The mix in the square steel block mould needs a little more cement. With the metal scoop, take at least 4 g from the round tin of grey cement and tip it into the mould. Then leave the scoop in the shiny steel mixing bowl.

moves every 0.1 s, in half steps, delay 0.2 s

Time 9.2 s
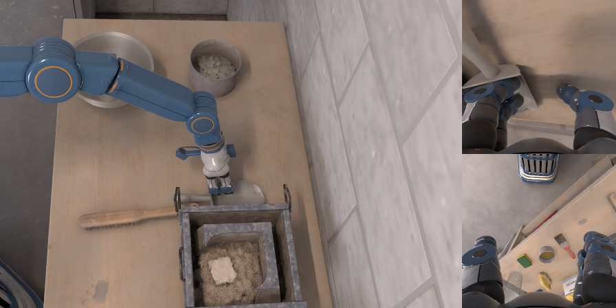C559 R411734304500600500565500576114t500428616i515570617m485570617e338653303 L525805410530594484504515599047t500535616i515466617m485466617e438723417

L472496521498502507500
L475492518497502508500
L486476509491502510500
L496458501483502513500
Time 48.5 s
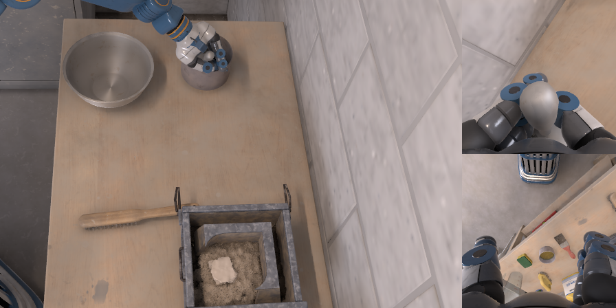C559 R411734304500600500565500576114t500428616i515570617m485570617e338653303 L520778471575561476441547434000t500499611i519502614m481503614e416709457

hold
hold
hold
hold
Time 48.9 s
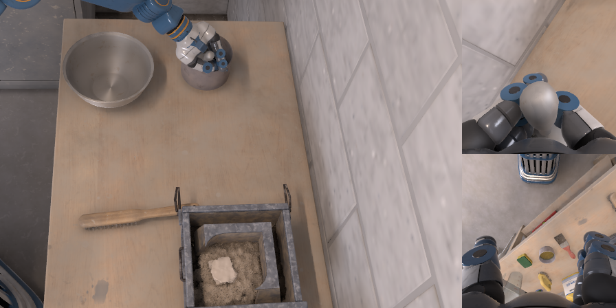C559 R411734304500600500565500576114t500428616i515570617m485570617e338653303 L520778471575561476441547434000t500499611i519502614m481503614e416709457

hold
hold
hold
hold
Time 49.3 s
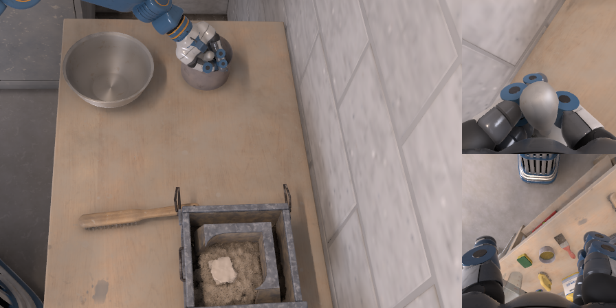C559 R411734304500600500565500576114t500428616i515570617m485570617e338653303 L520778471575561476441547434000t500499611i519502614m481503614e416709457

hold
hold
hold
hold
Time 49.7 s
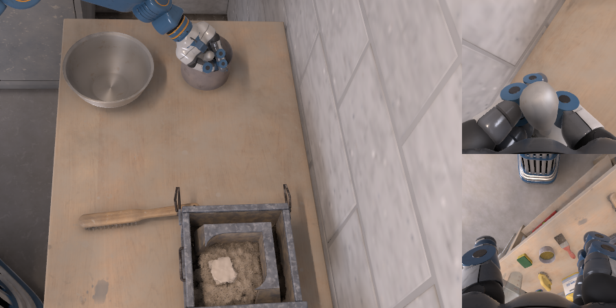C559 R411734304500600500565500576114t500428616i515570617m485570617e338653303 L520778471575561476441547434000t500499611i519502614m481503614e416709457

hold
hold
hold
hold
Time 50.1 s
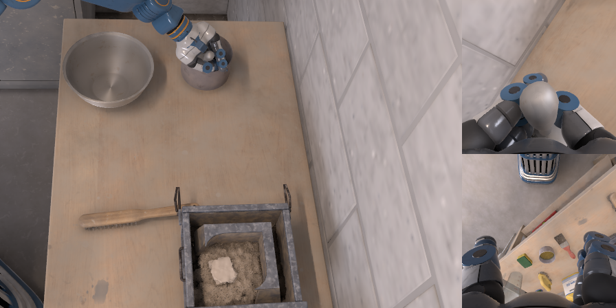C559 R411734304500600500565500576114t500428616i515570617m485570617e338653303 L520778471575561476441547434000t500499611i519502614m481503614e416709457

hold
hold
hold
hold
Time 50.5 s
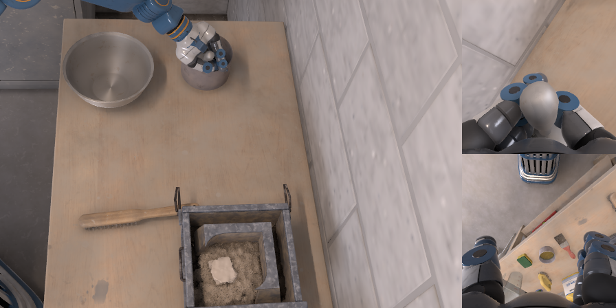C559 R411734304500600500565500576114t500428616i515570617m485570617e338653303 L520778471575561476441547434000t500499611i519502614m481503614e416709457

hold
hold
hold
hold
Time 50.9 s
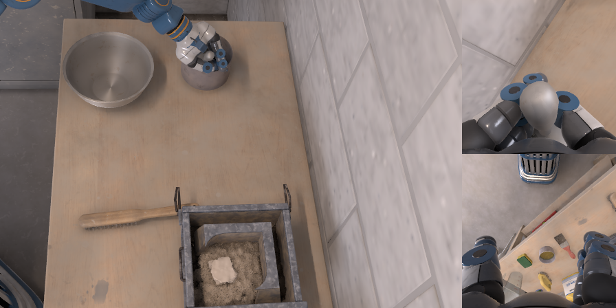C559 R411734304500600500565500576114t500428616i515570617m485570617e338653303 L520778471575561476441547434000t500499611i519502614m481503614e416709457

hold
hold
hold
Lt500498499i498503499m502503498
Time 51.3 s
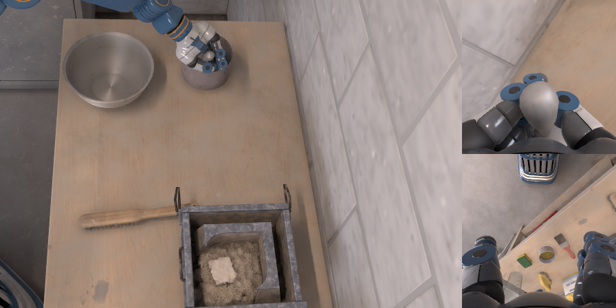C559 R411734304500600500565500576114t500428616i515570617m485570617e338653303 L520778471575561476441547434000t500499611i519502614m481503614e416709457

Lt500503501i498498501m502498501
Lt500516505i498485505m502485505
Lt500527505i498474503m502473504
Lt500527505i498476502
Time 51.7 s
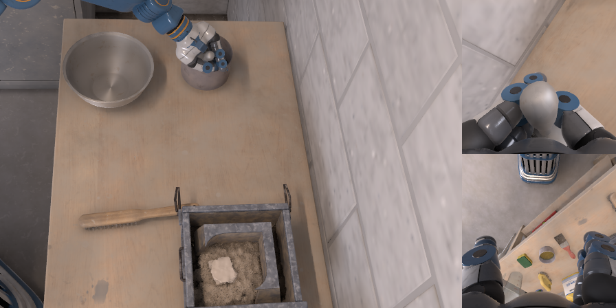C559 R411734304500600500565500576114t500428616i515570617m485570617e338653303 L520778471575561476441547434000t500500611i519501615m481502614e416709457

Lt500523502i497478501m502479502
Lt500517499m502486500
Lt500508499i498491500
Lt500501500
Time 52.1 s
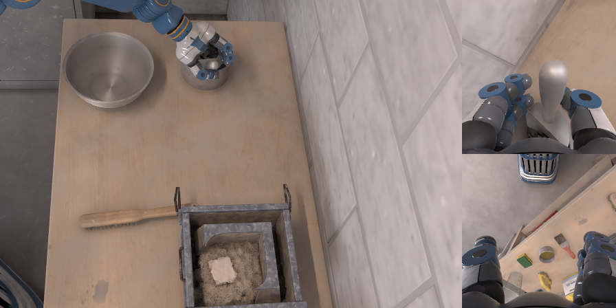C559 R411734304500600500565500576114t500428616i515570617m485570617e338653303 L520778471575561476441547434025t500526616i517480617m483479617e416709457

hold
Lt500497500
L497502499497504499500t500498500
L495504498494510496500
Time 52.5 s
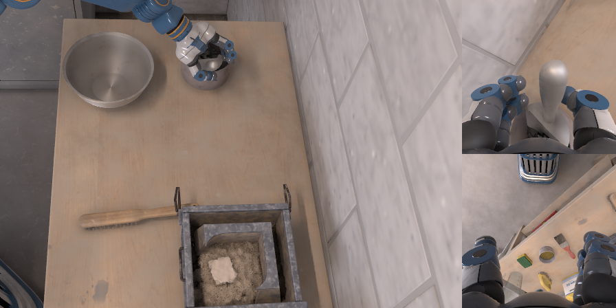C559 R411734304500600500565500576114t500428616i515570617m485570617e338653303 L520778471575561476441547434035t500530616i515473617m484474617e416709457

L490504497491514493500
L488502496491518493500
L484502498491518493500
L483498500490518491500
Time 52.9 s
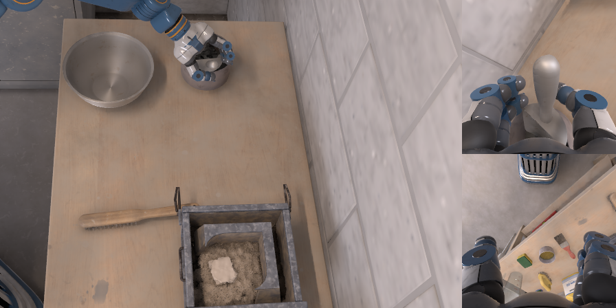C559 R411734304500600500565500576114t500428616i515570617m485570617e338653303 L518779470575557466437546437034t500529616i515473617m484473617e415713459

L481494501491518493500
L479490502492516495500
L482490505492512495500
L484492504
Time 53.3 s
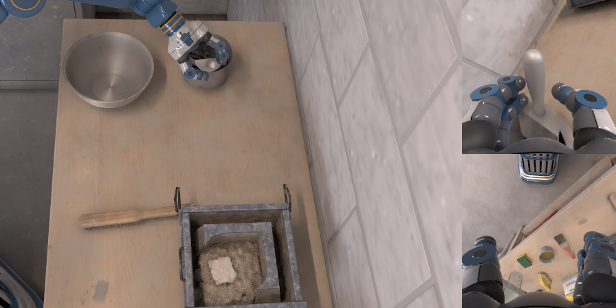C559 R411734304500600500565500576114t500428616i515570617m485570617e338653303 L515778470572550453431545443034t500529616i515473617m484473617e414719460

L490494502497504499500
hold
L500500500500500500500
hold
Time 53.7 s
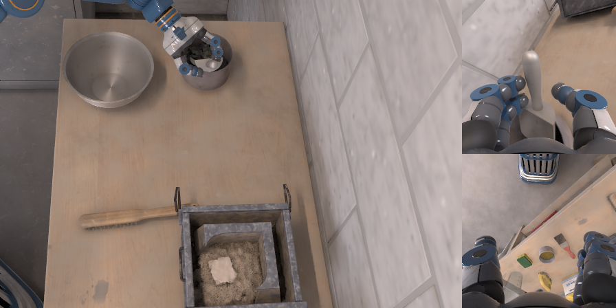C559 R411734304500600500565500576114t500428616i515570617m485570617e338653303 L512777471571547447430545445034t500529616i515473617m484473617e413721461

hold
hold
hold
hold
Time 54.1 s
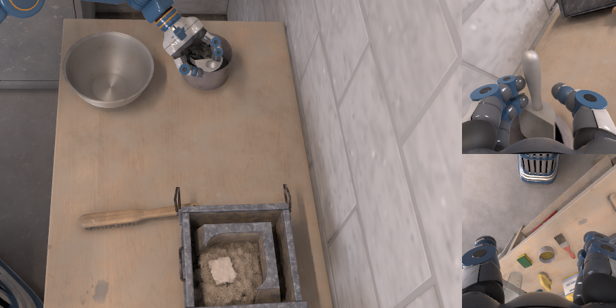C559 R411734304500600500565500576114t500428616i515570617m485570617e338653303 L512777471571547448430545445034t500529616i515473617m484473617e413721461

hold
hold
hold
hold
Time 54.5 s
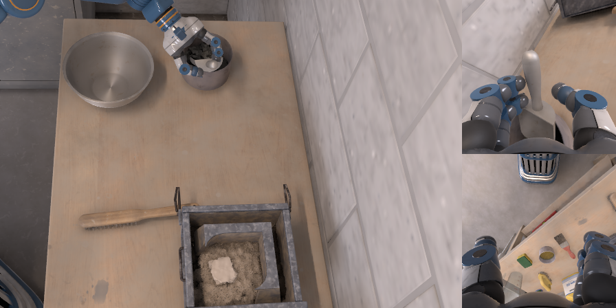C559 R411734304500600500565500576114t500428616i515570617m485570617e338653303 L512777471571547448430545445034t500529616i515473617m484473617e413721461

L505500502499494503500t500496500i500504500m500504500
L510498505499488503500
L508498503t500496500i500504500
Lt500495500i500505500m500504500
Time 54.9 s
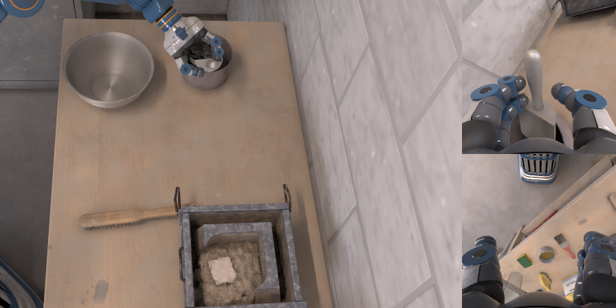C559 R411734304500600500565500576114t500428616i515570617m485570617e338653303 L513777471572547450431544442031t500528616i515474617m484474617e413721461

Li500505500m500504500
Lt500495500i500505500m500504500
Lt500495500i500505500m500505500
Lt500495500i500505500m500505500
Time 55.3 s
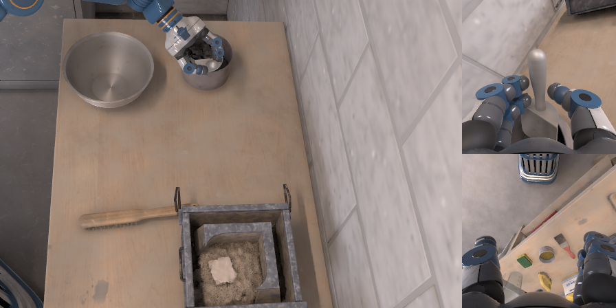C559 R411734304500600500565500576114t500428616i515570617m485570617e338653303 L513777472573548451432544441022t500523616i515479617m484478617e413720461

Lt500495500i500505500m500505500
Lt500501500i500500499m500505500
Li500500499m500505500
Lt500496498i500505498m500502499
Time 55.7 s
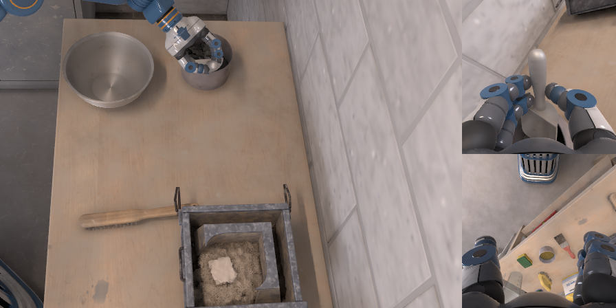C559 R411734304500600500565500576114t500428616i515570617m485570617e338653303 L513777472573548451432544441015t500519616i515481618m484483618e413720461

Lt500489495i500509497m500505497
Lt500484491i500513494m500509494
Lt500484491i500514493m500511493
Li500514492
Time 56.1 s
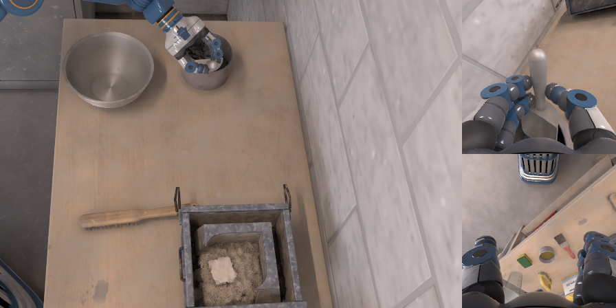C559 R411734304500600500565500576114t500428616i515570617m485570617e338653303 L513777472573548451432544441013t500519616i515482618m484484618e413720461

hold
hold
hold
hold
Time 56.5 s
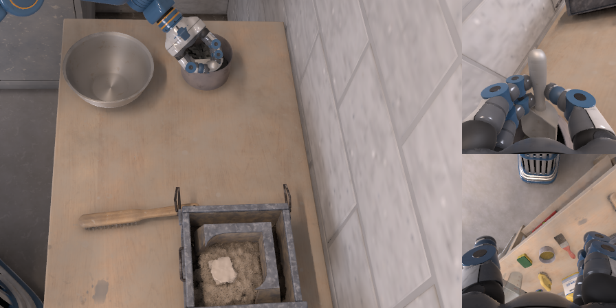C559 R411734304500600500565500576114t500428616i515570617m485570617e338653303 L513777472573547451432544441012t500518615i515483618m485485617e413720461

hold
hold
hold
hold
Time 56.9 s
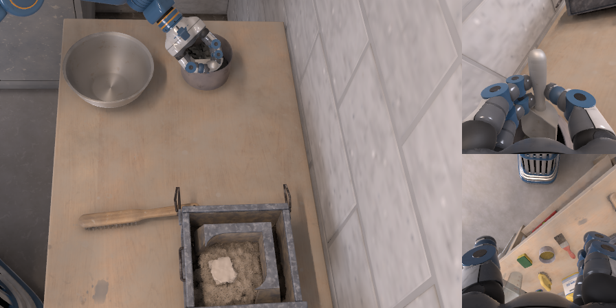C559 R411734304500600500565500576114t500428616i515570617m485570617e338653303 L513777472573547451432544441012t500518615i515483618m485485617e413720461

hold
hold
hold
hold
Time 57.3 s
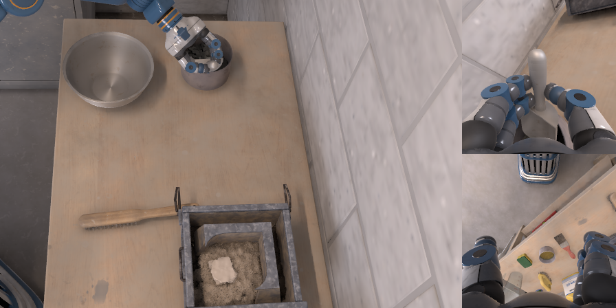C559 R411734304500600500565500576114t500428616i515570617m485570617e338653303 L513777472573547451432544441012t500518615i515483618m485485617e413720461

hold
hold
hold
hold
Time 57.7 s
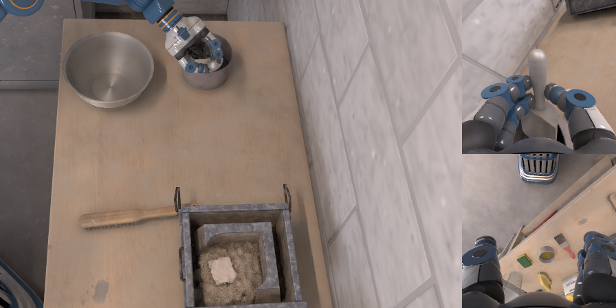C559 R411734304500600500565500576114t500428616i515570617m485570617e338653303 L513777472573547451432544441012t500518615i515483618m485485617e413720461

hold
hold
hold
hold
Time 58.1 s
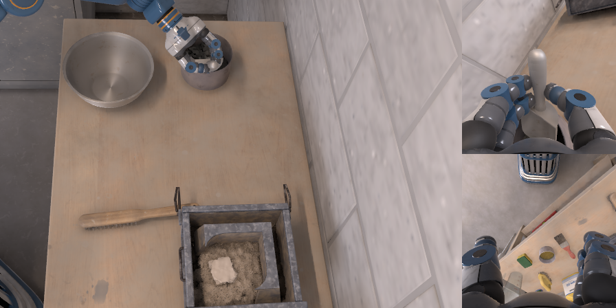C559 R411734304500600500565500576114t500428616i515570617m485570617e338653303 L513777472573547451432544441012t500518615i515483618m485485617e413720461

hold
hold
hold
hold
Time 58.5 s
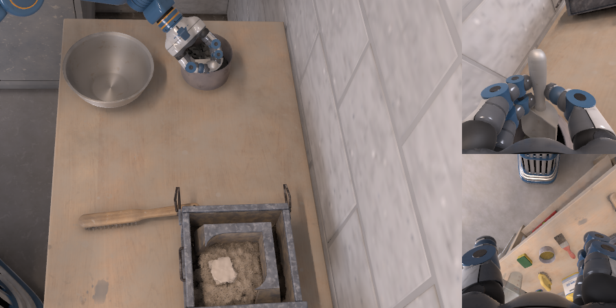C559 R411734304500600500565500576114t500428616i515570617m485570617e338653303 L513777472573547451432544441012t500518615i515483618m485485617e413720461

Lt500486492i500515491
hold
hold
hold
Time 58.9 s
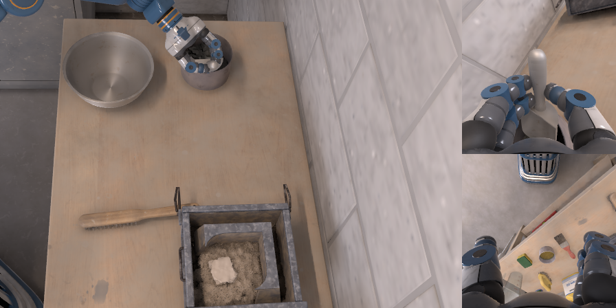C559 R411734304500600500565500576114t500428616i515570617m485570617e338653303 L513777472573547451432544441012t500518616i515483618m485485617e413720461

hold
hold
hold
hold
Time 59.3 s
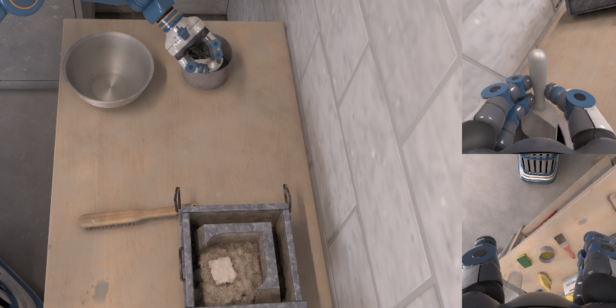C559 R411734304500600500565500576114t500428616i515570617m485570617e338653303 L513777472573547451432544441012t500518616i515483618m485485617e413720461

hold
hold
hold
hold
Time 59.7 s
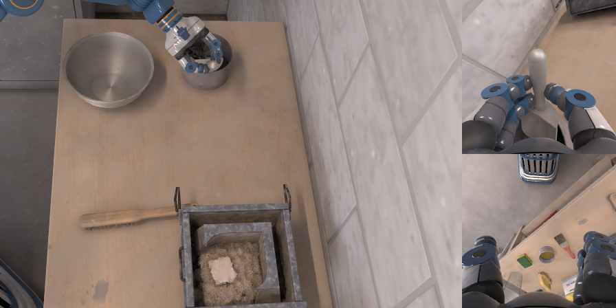C559 R411734304500600500565500576114t500428616i515570617m485570617e338653303 L513777472573547451432544441012t500518616i515483618m485485617e413720461

hold
hold
hold
hold
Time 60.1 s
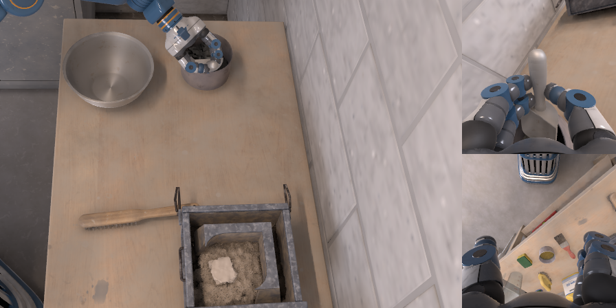C559 R411734304500600500565500576114t500428616i515570617m485570617e338653303 L513777472573547451432544441012t500518616i515483618m485485617e413720461

hold
hold
hold
hold
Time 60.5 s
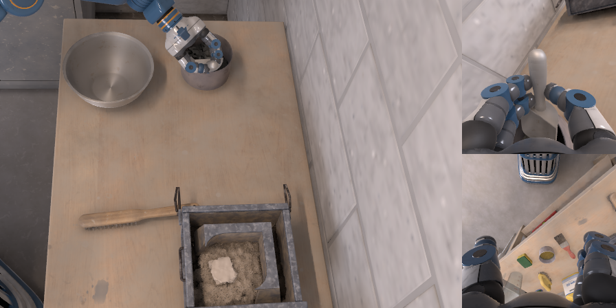C559 R411734304500600500565500576114t500428616i515570617m485570617e338653303 L513777472573547451432544441012t500518616i515483618m485485617e413720461

hold
hold
hold
hold
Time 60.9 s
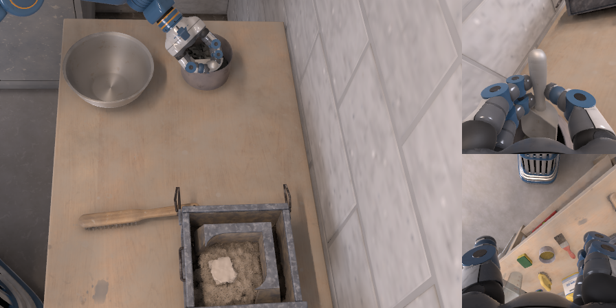C559 R411734304500600500565500576114t500428616i515570617m485570617e338653303 L513777472573547451432544441012t500518616i515483618m485485617e413720461

hold
hold
hold
hold
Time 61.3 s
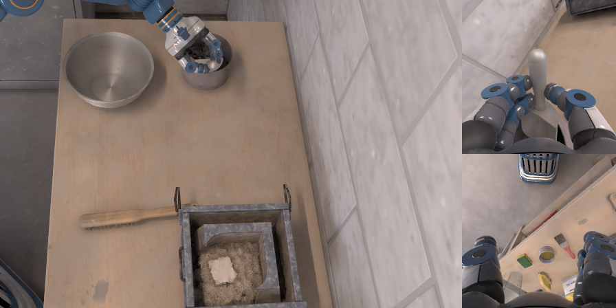C559 R411734304500600500565500576114t500428616i515570617m485570617e338653303 L513777472573547451432544441012t500518616i515483618m485485617e413720461

hold
hold
hold
hold
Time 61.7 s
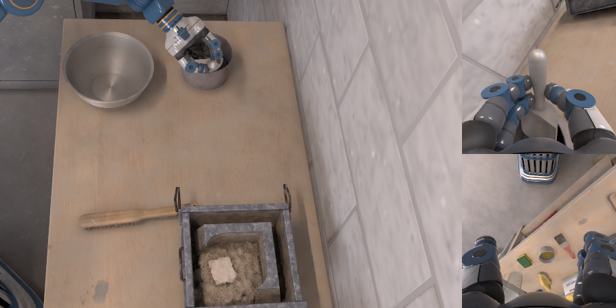C559 R411734304500600500565500576114t500428616i515570617m485570617e338653303 L513777472573547451432544441012t500518616i515483618m485485617e413720461

Lt500487493i500516491
hold
hold
hold
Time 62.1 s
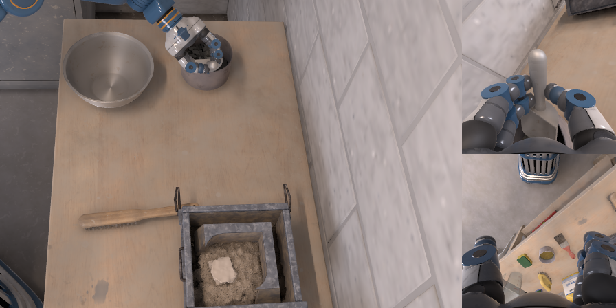C559 R411734304500600500565500576114t500428616i515570617m485570617e338653303 L513777472573547451432544441012t500518616i515483618m485485617e413720461

hold
hold
hold
hold
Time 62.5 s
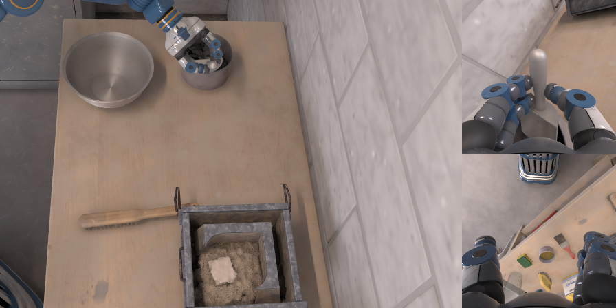C559 R411734304500600500565500576114t500428616i515570617m485570617e338653303 L513777472573547451432544441012t500518616i515483618m485485617e413720461

hold
hold
hold
hold
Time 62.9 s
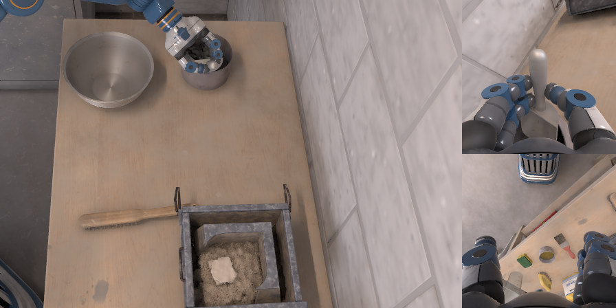C559 R411734304500600500565500576114t500428616i515570617m485570617e338653303 L513777472573547451432544441012t500518616i515483618m485485617e413720461

hold
hold
hold
hold
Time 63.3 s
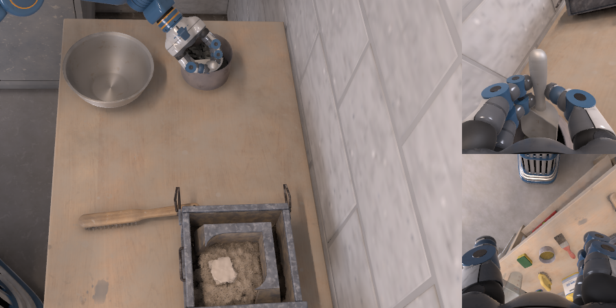C559 R411734304500600500565500576114t500428616i515570617m485570617e338653303 L513777472573547451432544441012t500518616i515483617m485485617e413720461

hold
hold
hold
hold
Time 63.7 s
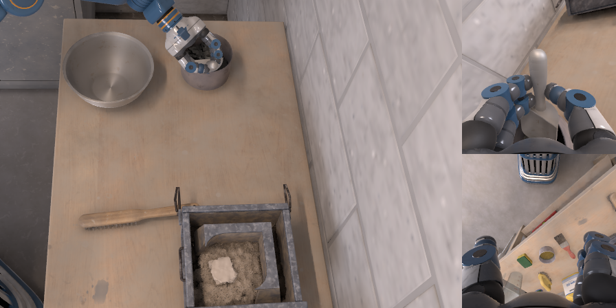C559 R411734304500600500565500576114t500428616i515570617m485570617e338653303 L513777472573547451432544441012t500518616i515483617m485485617e413720461

hold
hold
hold
hold
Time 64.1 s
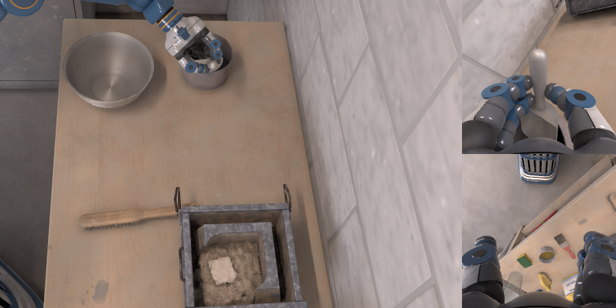C559 R411734304500600500565500576114t500428616i515570617m485570617e338653303 L513777472573547451432544441012t500518616i515483617m485485617e413720461

hold
hold
hold
hold
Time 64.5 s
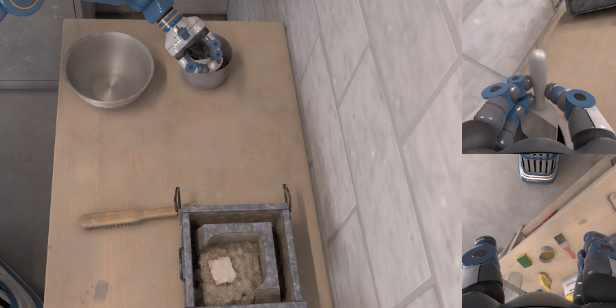C559 R411734304500600500565500576114t500428616i515570617m485570617e338653303 L513777472573547451432544441012t500518616i515483617m485485617e413720461

hold
hold
hold
hold
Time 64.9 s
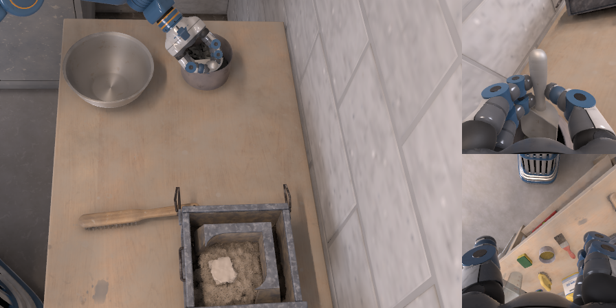C559 R411734304500600500565500576114t500428616i515570617m485570617e338653303 L513777472573547451432544441012t500518616i515483617m485485617e413720461

hold
hold
hold
hold
